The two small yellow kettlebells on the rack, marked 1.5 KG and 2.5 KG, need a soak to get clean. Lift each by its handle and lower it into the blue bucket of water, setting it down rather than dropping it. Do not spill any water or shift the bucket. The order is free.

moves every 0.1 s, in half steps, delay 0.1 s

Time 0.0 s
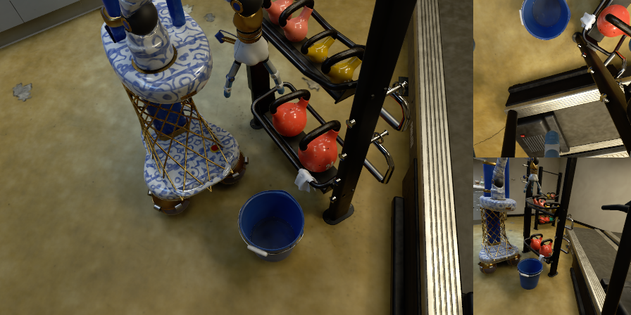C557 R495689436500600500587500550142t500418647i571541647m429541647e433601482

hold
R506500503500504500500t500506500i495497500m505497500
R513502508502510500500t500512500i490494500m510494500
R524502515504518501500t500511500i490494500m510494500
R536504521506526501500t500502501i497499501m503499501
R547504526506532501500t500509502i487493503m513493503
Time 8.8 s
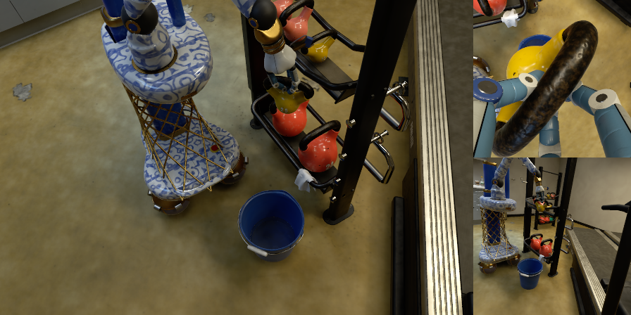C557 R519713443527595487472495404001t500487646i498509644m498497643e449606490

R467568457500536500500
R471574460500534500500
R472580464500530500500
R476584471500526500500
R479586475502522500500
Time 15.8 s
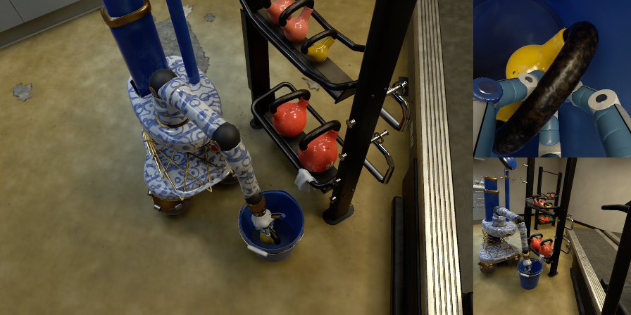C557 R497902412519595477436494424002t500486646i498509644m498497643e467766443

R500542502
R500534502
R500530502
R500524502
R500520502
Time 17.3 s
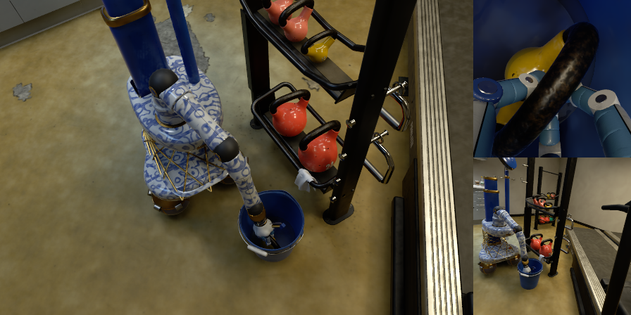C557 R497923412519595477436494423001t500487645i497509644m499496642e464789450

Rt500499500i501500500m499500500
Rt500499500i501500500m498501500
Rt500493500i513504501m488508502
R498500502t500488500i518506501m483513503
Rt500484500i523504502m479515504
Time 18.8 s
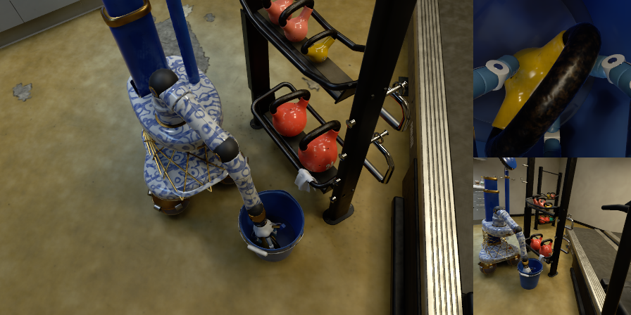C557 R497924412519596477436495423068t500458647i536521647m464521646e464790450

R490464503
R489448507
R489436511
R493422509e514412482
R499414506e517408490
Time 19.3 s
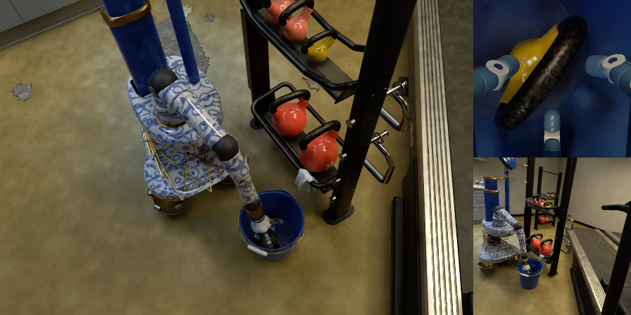C557 R494909414519595477436495423068t500458647i536521647m464521646e465772443

R503408504e515404496
R504404503e510402499
R504402503
R504400503
R506398503
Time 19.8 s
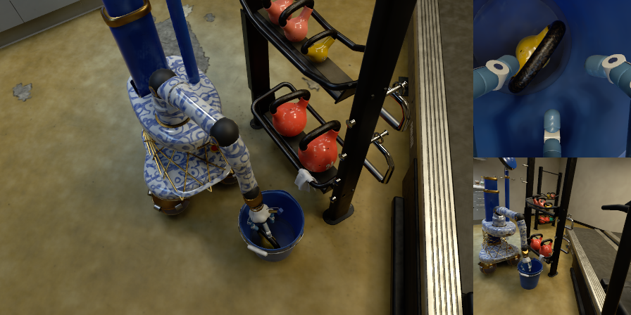C557 R495884415520595477436495423068t500458647i536521647m464521646e467745443

R506396503
R505396509500498500500
R506394513500494500500
R508394519500490500500
R507394525500486498500
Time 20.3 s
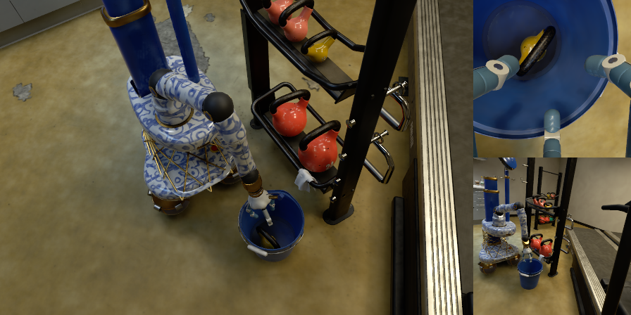C557 R496858418521595477438495421068t500458647i536521647m464521646e464719450

R508394529500484498500
R508394533502484498500
R507396535502482498500
R507396535501480496500
R509396538501480496500
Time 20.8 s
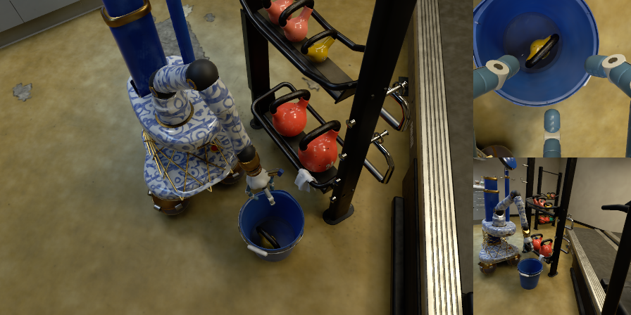C557 R498830427526595481451496413068t500458647i536521647m464521646e452695461

R509394538503478496500
R509394539503478496500
R507396539503478496500
R509396539503478496500
R509396539504478499500
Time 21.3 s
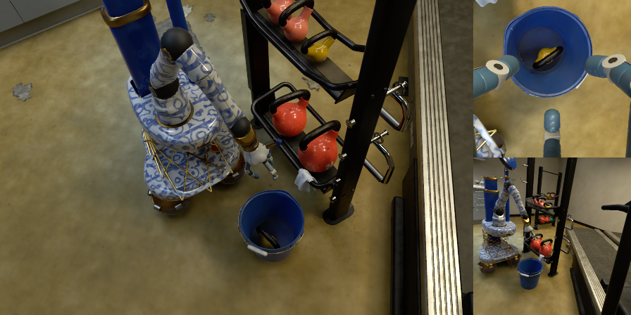C557 R500802437533593487469498405068t500458647i536521647m464521646e435679476

R509396539504478499500
R509394539503478496500
R509394539503476496500
R511396540504476497500
R511394540504478497500
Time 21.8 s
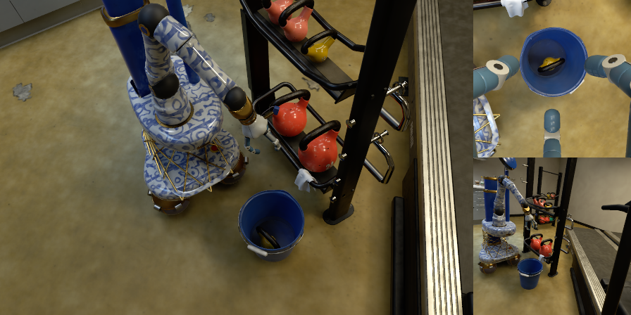C557 R502774449537593496489500401068t500458647i536521647m464521646e422671491

R511394540504478497500
R511394540504478497500
R509394539504478497500
R509394539504476497500
R511394540504476497500
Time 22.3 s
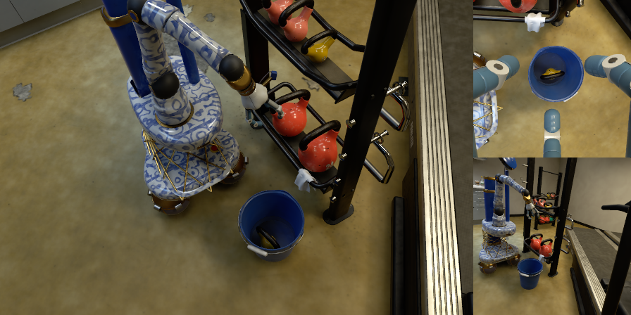C557 R504743461540591507511503401068t500458647i536521647m464521646e414670502

R511394540504478497500
R513396542504478497500
R520400545504476497500
R530404548504474497500
R543412554506474497500
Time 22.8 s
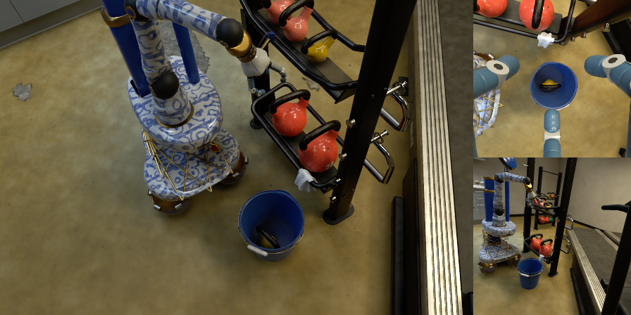C557 R509716473540590518532505405068t500458647i536521647m464521646e414670502

R555424558506474499500
R569440561506476499500
R581456563506478497500
R591472562504478497500
R593486559504480497500
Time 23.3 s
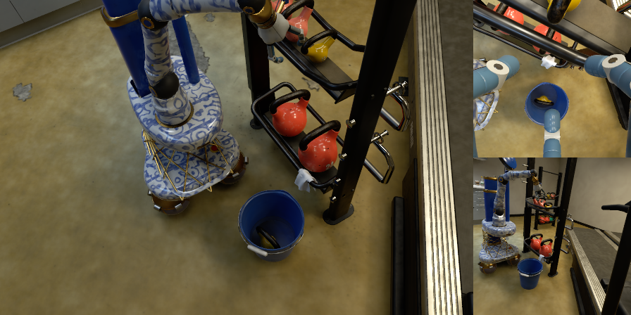C557 R527702490535589530552508415068t500458647i536521647m464521646e431673491

R588498554504484497500
R577504546504486497500
R556506532504490499500
R538506519
R519502511
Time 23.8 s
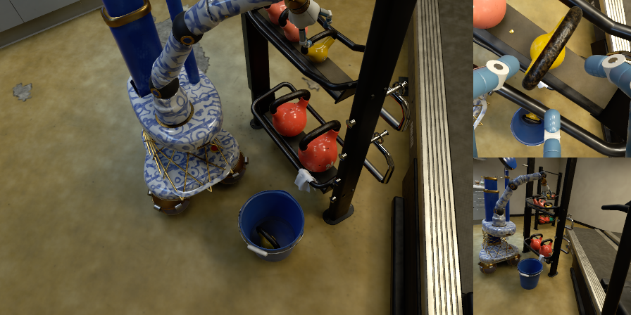C557 R544702500532588536561510421068t500458647i536521647m464521646e452683487

R506500503500500498500
hold
hold
R507514507t500503500i497499500m502499500
R512530514t500505500i496497500m504498500
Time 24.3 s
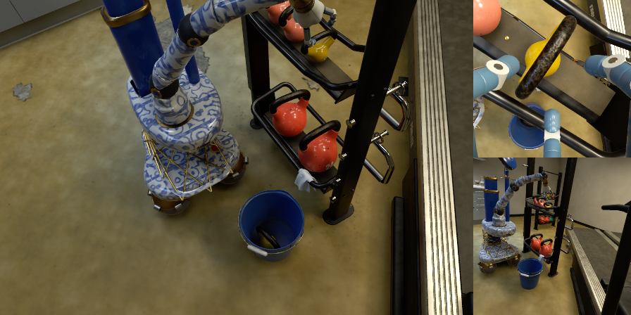C557 R546704501533587536561510421067t500458647i536521647m464521646e452683487

R518544518500502500500t500501500i499499500m501500500
R521550521t500506499i492495498m508495499
R523554523500502500500t500502500i498499500m501499500
R519552521t500505499i495497499m505497499
R516540516t500499501i502501501m499501501
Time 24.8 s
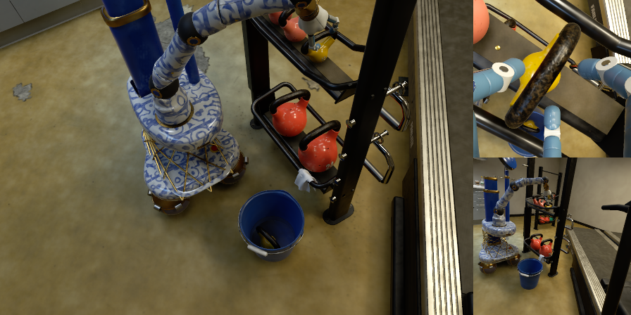C557 R551717507533588536560510421055t500464646i530517646m469518646e452683488

R513530512t500499500
R505516507
hold
hold
R500500500
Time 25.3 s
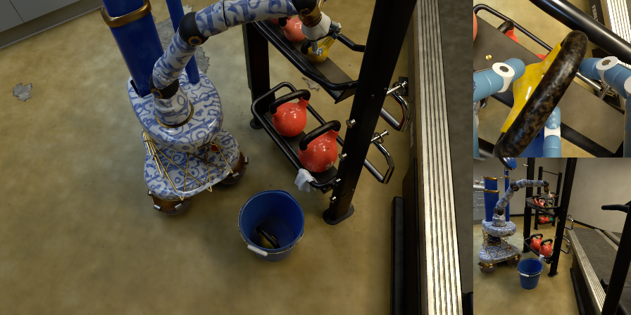C557 R553721509533587536560510421057t500463646i532518647m468518647e453683488

Rt500502500i497499500m503498500
Rt500504500i495497500m505497500
Rt500504500
Rt500504500i495497500m505497500
Rt500504500i495497500m505497500
Rt500504501i495497500m505497500
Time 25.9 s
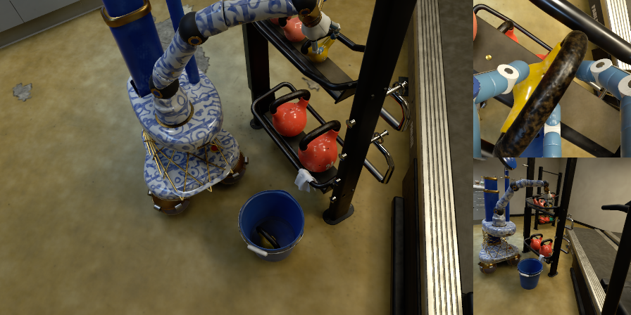C557 R553721509533587536560510421044t500469646i526515647m475515647e453683488

Rt500504501i495497500m505497500
Rt500505500i495497500m505497500
Rt500506500i495496500m505497500
Rt500506499i495496499m505497499
Rt500506499i494496499m505497499
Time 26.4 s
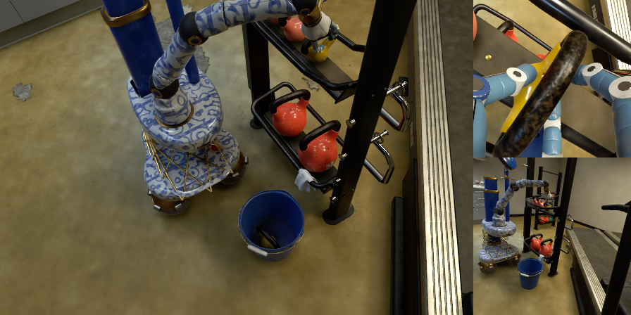C557 R553721509533587536560510421028t500477647i519512647m482510647e453683488

Rt500506500m505497500
Ri495496499
Rt500504500i496496500m504498500
Rt500505500i496496500m505497500
Rt500505500i496496500
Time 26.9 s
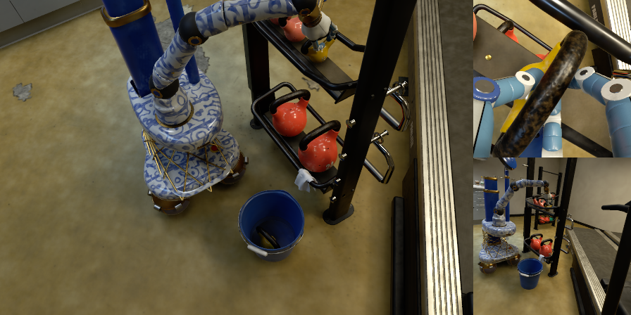C557 R553721509533587536560510421014t500485647i513509647m489507647e453683488

Rt500505500i495496499m505497500
Rt500499500i494495499m505497500
Ri494495499m505497500
Ri494494499
Rt500503499i498496498m502499499
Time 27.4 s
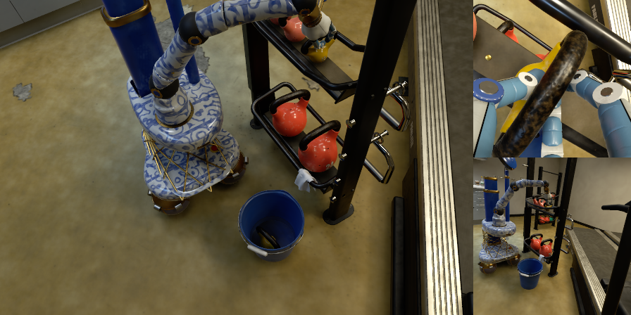C557 R553721509533587536560510420005t500485647i508507648m494503647e453683488

Rt500512495i487490491m513493491
Rt500520490i477485482m523487482
Rt500523486i472482475m527485476
R500498498
Ri474482477m526488478
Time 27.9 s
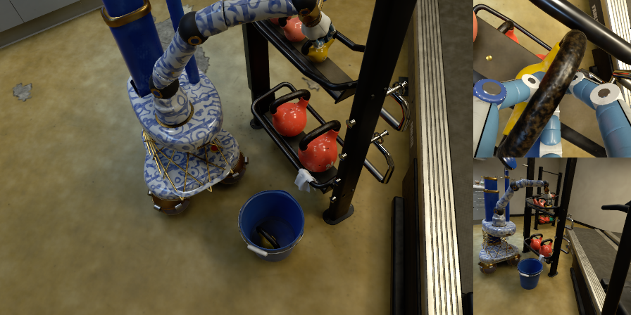C557 R553721509533587535560510420000t500490645i505505646m497499645e452683488

hold
hold
R498480498
R496462497
R491440495
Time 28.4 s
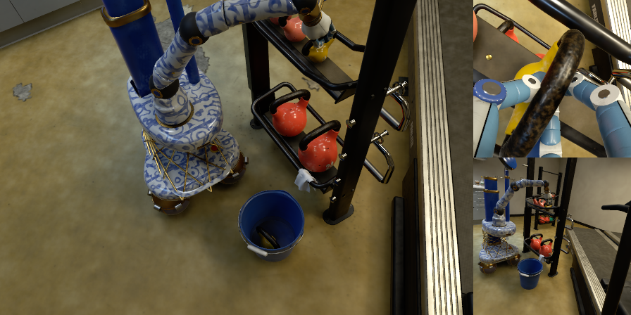C557 R553719508533588535560510420000t500489646i501508645m497499644e453684488

R481424493i479480479
R470408486
R462412481
R451422473500502500500
R442432468500506500500i481479480
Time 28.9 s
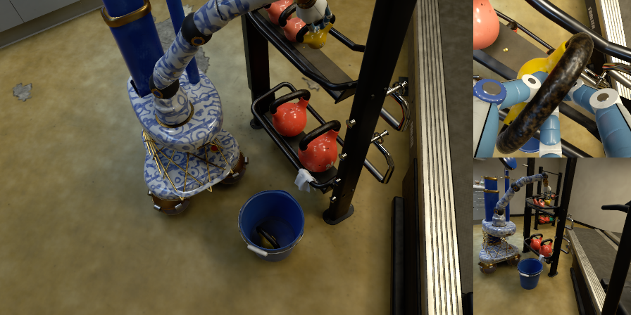C557 R544698503534587535559509420000t500489646i499509644m497499644e453683489

R426444462500508502500
R417466457499512504500
R414488450499516504500
R414506444497520504500
R431534441497524504500
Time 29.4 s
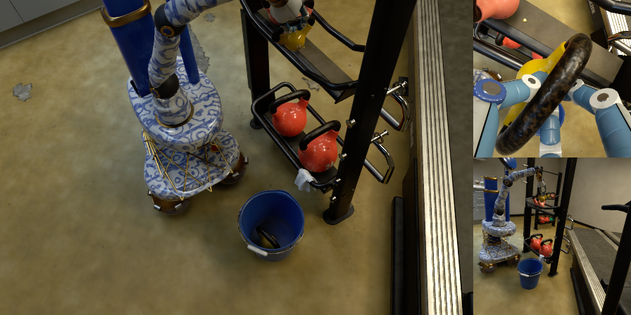C557 R525694492537588530548510413000t500489646i499509644m497499644e430673492

R447556441497528506500
R461572440497528508500
R471578444497528506500
R479582447499528506500
R484582450499528506500
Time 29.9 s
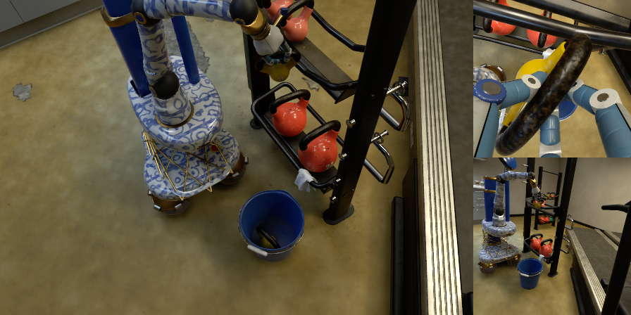C557 R516716476540590519523510403000t500489646i499509644m497499644e418670499

R490584450497528506500
R492586451497528506500
R492586451499526506500
R492586453499526504500m525488479
R494586453499528504500
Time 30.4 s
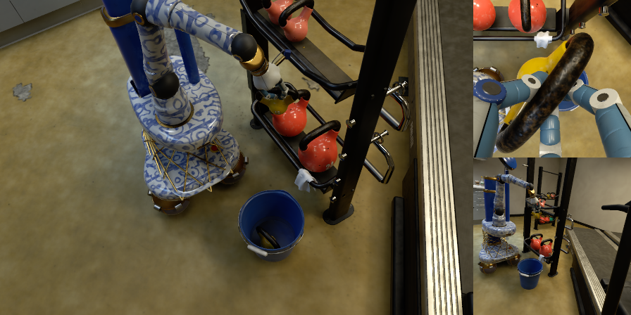C557 R514742462540591509498510401000t500489646i499509644m497499644e419670497

R494586453499526504500
R496588453499526506500
R494586453501526506500
R496586455501526504500
R496588455499526504500
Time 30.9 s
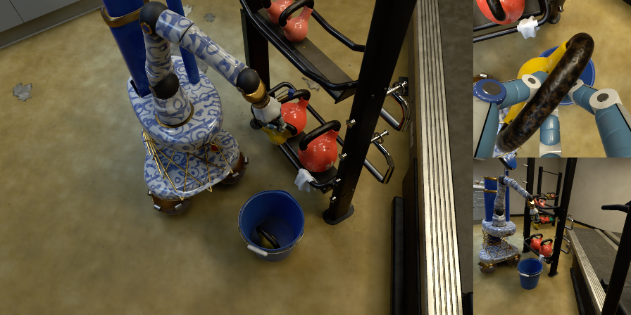C557 R513770448537593499471510405000t500489646i499509644m497498644e427673487

R496588457499526504500
R498588457501524504500
R497590459501522504500
R497592461502522502500
R496592465502522502500
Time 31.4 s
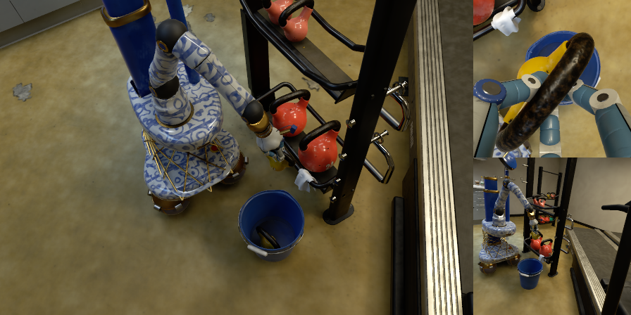C557 R512795438533594493453510412000t500489646i499509644m497498644e440681474

R496590465502520502500
R498592467500518502500
R498594471500516502500
R497596475502514502500
R499594480502512502500
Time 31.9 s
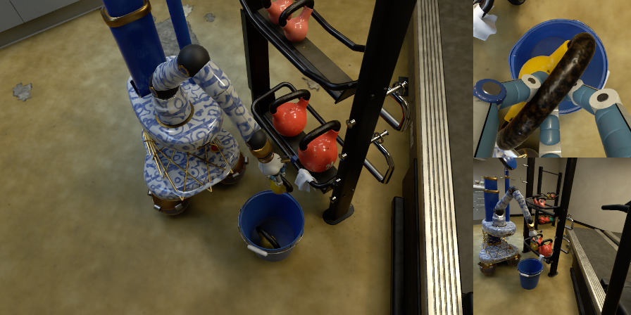C557 R511826428529595489438510422000t500489646i499509644m497498644e454696461

R500584486500508502500
R499570492500506500500
R501548496
R500528500
R500508502
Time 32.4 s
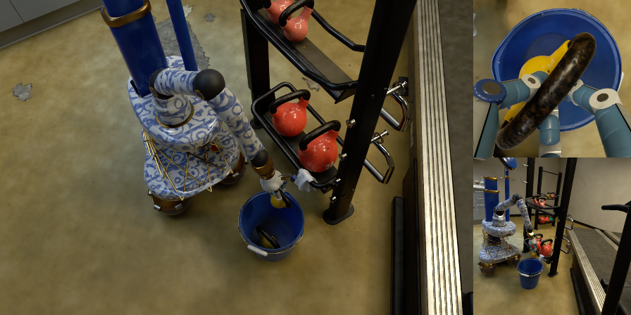C557 R511842426529595487435510425000t500489646i499509644m497498644e461710454

hold
hold
hold
R500508500
R500528500502498502500
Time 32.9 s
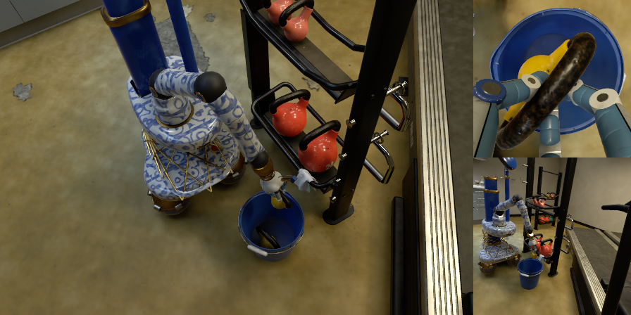C557 R511845427529595488435510424000t500489646i499509644m497498644e462712453

R500554500
R502570500504498503500
R502586500504498503500
R500594498504498503500
R500598498502498502500
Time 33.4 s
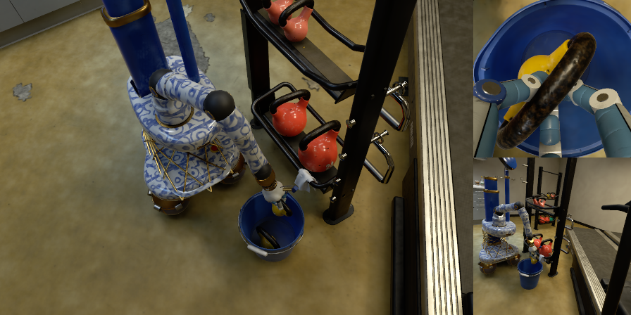C557 R512866426527596490436510423000t500489646i499509644m497498644e467731447

R500596500502498502500
R500592500502498502500
R500590500
R498584500
R498576502
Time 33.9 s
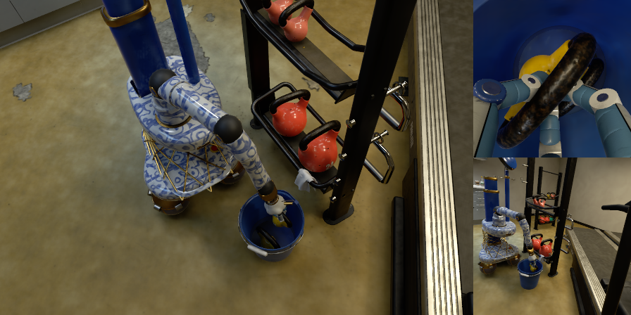C557 R512894426525596492437510423000t500489646i498509644m497498644e470758445

R498566502
R500562500
R500554500
R498548502
R498542500
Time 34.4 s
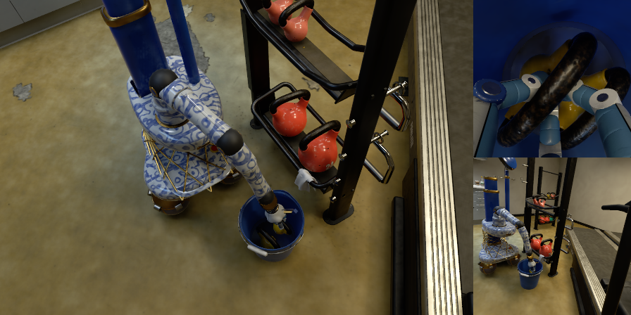C557 R512913426525596492437510423000t500489646i498509644m497498644e468778448

R500536500
R500530500
R498526500
R498522500
R500518500
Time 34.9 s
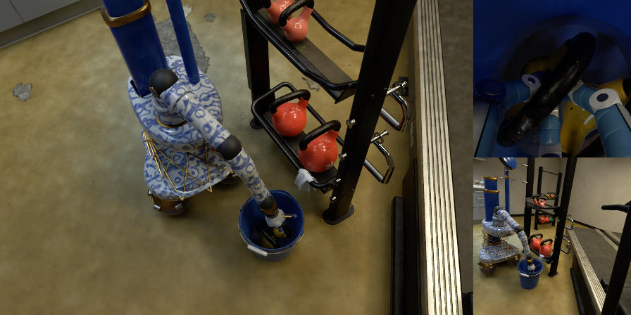C557 R512923426525596491437510423000t500489646i499509644m497498644e465791453

R500516500
R500510500
R498504502
R498504502m524489480
hold
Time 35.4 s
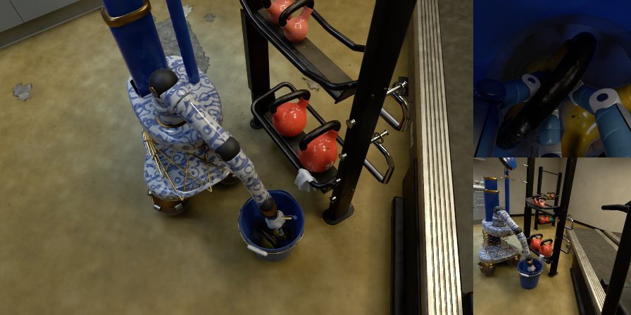C557 R512926426525596491437510423000t500489646i499509644m498498644e464795455

hold
R500508500t500517490i485484485m518492486
Rt500506497i495494496m507497496
R498502500t500499500i501500500m499500500
Rt500499500i503501501m497502501
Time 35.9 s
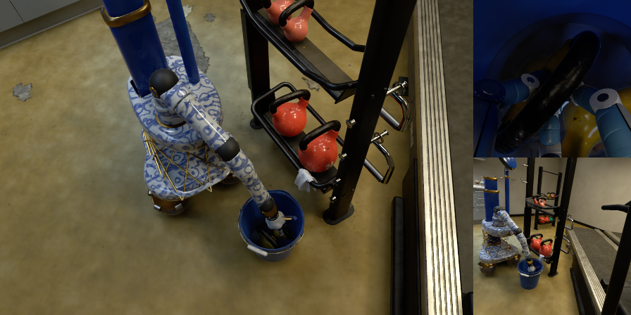C557 R512928426525596492437510423002t500487647i499510645m498498644e464797455

Rt500494500i511503501m489508502
Rt500488500i517503501m484512502
Rt500484500i520505501m481514502
Rt500482500i521505501m482513501
Rt500483500i519506501m483511501
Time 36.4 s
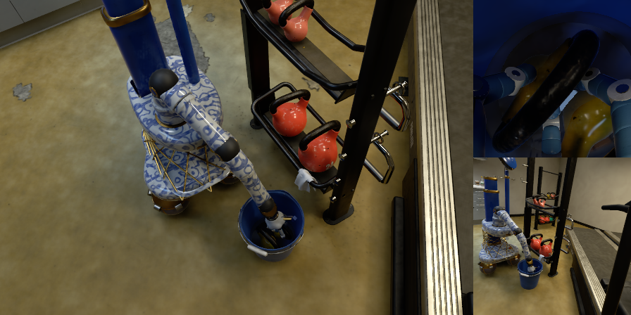C557 R512928426525596492437510423039t500469647i521515646m478512646e464797455

Rt500490500
Rt500498500
hold
hold
hold
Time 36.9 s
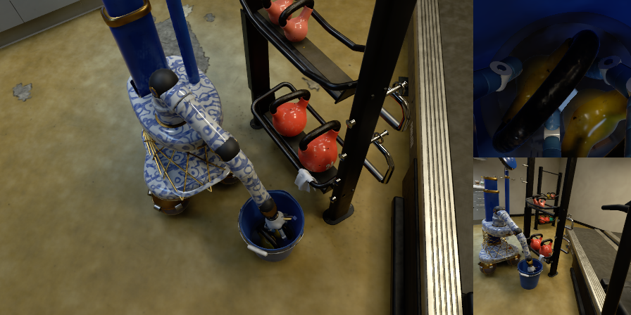C557 R512927426525596492437510423061t500461647i533519647m467519647e464797455

R494484497
R486466496
R484448498
R484438502
R490424503
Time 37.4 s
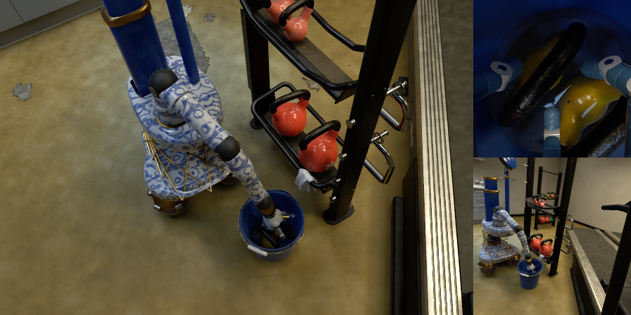C557 R509915426526596491437510423062t500461647i533519647m466519647e465782448

R496414501
R498408500
R500406500
R500404500
R500402500
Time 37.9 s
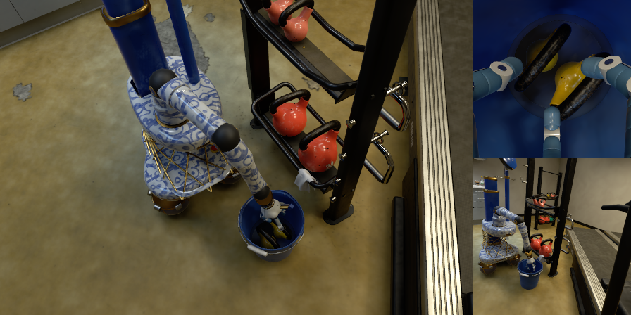C557 R508893426526596491437510423062t500461647i534519647m466519647e467756443

R500402498
R502400498
R502398500
R502398500
R502396498
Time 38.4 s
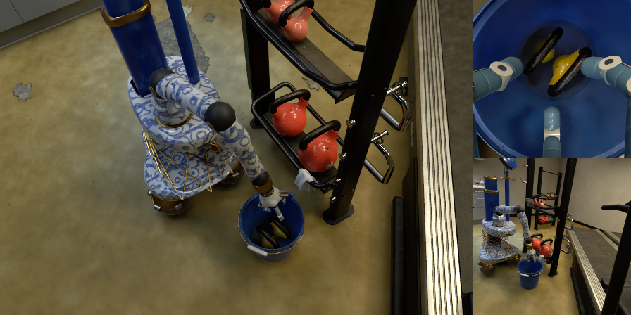C557 R508863426526596491437510423062t500461647i534519647m466519647e465730445

R500396500
R500404500
R502416498
R502436498
R500458500
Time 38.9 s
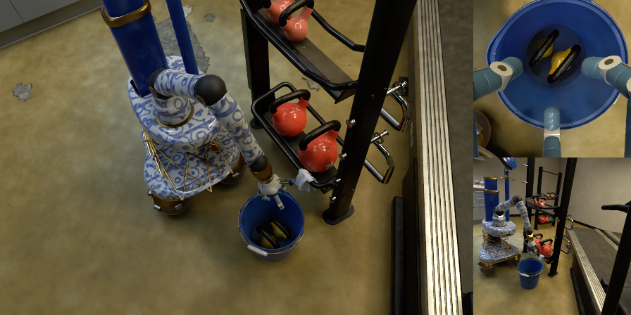C557 R508842426526596491437510423062t500461647i534519647m466519647e461710453

R500482500
hold
R500500500
hold
hold
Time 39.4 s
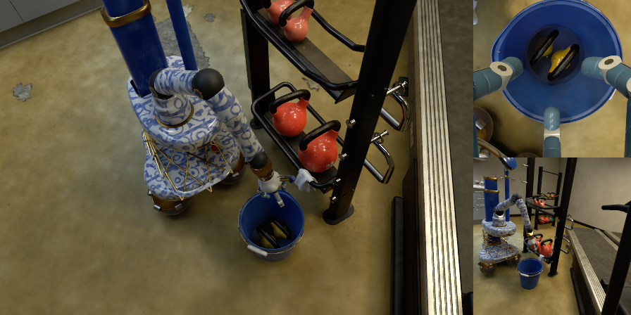C557 R508840426525596491437510423062t500461647i534519647m466519647e460708454

hold
hold
hold
hold
hold
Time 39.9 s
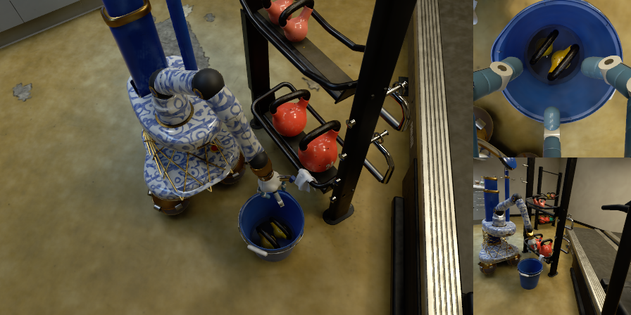C557 R508840426525596492437510423062t500461647i534519647m466519647e460708454

done
